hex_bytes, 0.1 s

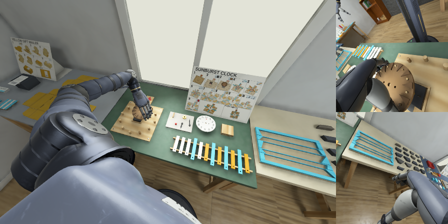R 563 462 -145, 0 100 0, 63 0 78, 96, tips 15 -12 123, 21 106 124, 4 106 125, -13 107 122, -28 104 102. L -167 615 489, -1 100 -4, -56 2 83, 96, tips 15 19 119, 22 -114 119, 4 -113 121, -12 -110 120, -28 -106 101. Base. Head 39 52. Camera 704, 0 78 62, 100 0 0

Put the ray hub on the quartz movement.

80080080080080080000080080080080080080080080080080080080080080080085984A82E8017F5857000800800800800800800800800800800800800800800800800800800800800
